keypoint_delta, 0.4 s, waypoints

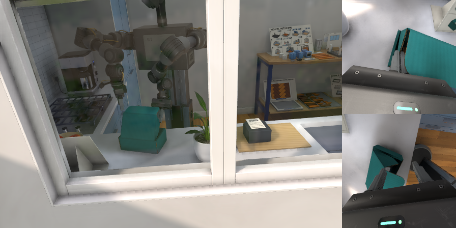R -337 549 1308, -2 100 4, -32 -5 95, 70. L -123 632 1244, -20 74 -64, -97 -5 24, 2. Base. Camera 779, -4 43 90, 100 9 0

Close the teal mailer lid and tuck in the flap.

R556495438473510546563475548 L501500499504503500495502502 B499500500
